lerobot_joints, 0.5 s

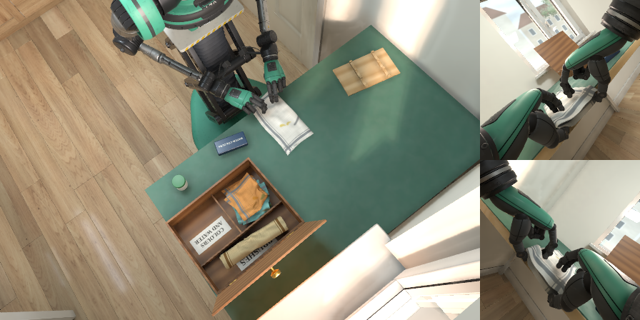R joints -33 10 -24 113 3 -6 -11, 325 -13 805, 51 26 -82, 72 39 57, 52, tips 15 14 124, 24 81 126, 6 81 125, -10 40 66, -21 39 60. L joints -33 23 -23 116 -33 -6 37, 322 66 805, 50 -24 -83, -73 39 -56, 29, tips 16 -28 123, 23 -72 124, 6 -71 124, -10 -40 62, -21 -40 55. Torso joints 336. Base. Camera 960 -348 2203, -34 11 -93, 58 80 -12
{"right_j1.pos": -32.5, "right_j2.pos": 10.1, "right_j3.pos": -24.0, "right_j4.pos": 113.2, "right_j5.pos": 3.4, "right_j6.pos": -5.9, "right_j7.pos": -10.5, "right_grip.pos": 54, "right_thumb_x.pos": 15.1, "right_thumb_y.pos": 13.6, "right_thumb_z.pos": 124.5, "right_index_x.pos": 23.8, "right_index_y.pos": 80.7, "right_index_z.pos": 125.6, "right_middle_x.pos": 6.2, "right_middle_y.pos": 80.5, "right_middle_z.pos": 125.4, "right_ring_x.pos": -9.7, "right_ring_y.pos": 40.0, "right_ring_z.pos": 66.2, "right_little_x.pos": -20.9, "right_little_y.pos": 39.1, "right_little_z.pos": 59.6, "left_j1.pos": -32.7, "left_j2.pos": 22.9, "left_j3.pos": -22.9, "left_j4.pos": 116.5, "left_j5.pos": -32.6, "left_j6.pos": -5.9, "left_j7.pos": 36.7, "left_grip.pos": 30, "left_thumb_x.pos": 16.1, "left_thumb_y.pos": -27.9, "left_thumb_z.pos": 122.9, "left_index_x.pos": 23.0, "left_index_y.pos": -72.0, "left_index_z.pos": 124.5, "left_middle_x.pos": 6.5, "left_middle_y.pos": -71.0, "left_middle_z.pos": 123.7, "left_ring_x.pos": -9.9, "left_ring_y.pos": -40.3, "left_ring_z.pos": 61.7, "left_little_x.pos": -21.1, "left_little_y.pos": -39.9, "left_little_z.pos": 55.5, "t1.pos": 336.2, "forward.pos": 0.0, "left.pos": 0.0, "turn_left.pos": 0.0}

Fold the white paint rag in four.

{"right_j1.pos": -32.7, "right_j2.pos": 10.7, "right_j3.pos": -24.2, "right_j4.pos": 115.9, "right_j5.pos": 3.5, "right_j6.pos": -10.7, "right_j7.pos": -10.4, "right_grip.pos": 41, "right_thumb_x.pos": 15.1, "right_thumb_y.pos": 19.7, "right_thumb_z.pos": 124.5, "right_index_x.pos": 23.8, "right_index_y.pos": 72.5, "right_index_z.pos": 125.6, "right_middle_x.pos": 6.1, "right_middle_y.pos": 73.2, "right_middle_z.pos": 125.4, "right_ring_x.pos": -10.7, "right_ring_y.pos": 40.0, "right_ring_z.pos": 66.2, "right_little_x.pos": -21.4, "right_little_y.pos": 39.2, "right_little_z.pos": 59.7, "left_j1.pos": -30.9, "left_j2.pos": 27.3, "left_j3.pos": -25.5, "left_j4.pos": 118.8, "left_j5.pos": -30.0, "left_j6.pos": -10.9, "left_j7.pos": 37.2, "left_grip.pos": 37, "left_thumb_x.pos": 15.1, "left_thumb_y.pos": -23.3, "left_thumb_z.pos": 124.5, "left_index_x.pos": 23.9, "left_index_y.pos": -73.4, "left_index_z.pos": 125.6, "left_middle_x.pos": 6.5, "left_middle_y.pos": -71.8, "left_middle_z.pos": 125.4, "left_ring_x.pos": -9.8, "left_ring_y.pos": -40.3, "left_ring_z.pos": 65.4, "left_little_x.pos": -21.4, "left_little_y.pos": -38.9, "left_little_z.pos": 59.4, "t1.pos": 336.3, "forward.pos": 0.1, "left.pos": 0.0, "turn_left.pos": 0.0}
